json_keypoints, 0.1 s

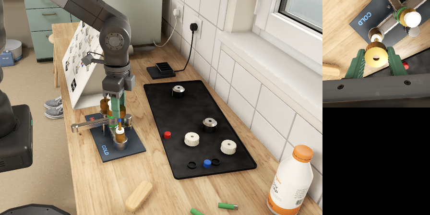R 442 -181 153, 0 0 -100, 52 85 0, 37. Base. Camera 299 -918 670, 29 78 -56, 95 -32 4
{"arm": {"points": [441.5, -181.2, 273.3, 426.7, -205.6, 153.3, 456.4, -156.9, 153.3]}, "base": [0.0, 0.0, 0.000]}

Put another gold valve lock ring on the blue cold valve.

{"arm": {"points": [441.5, -181.6, 255.7, 429.2, -201.8, 135.7, 453.8, -161.5, 135.7]}, "base": [0.1, 0.1, 0.000]}
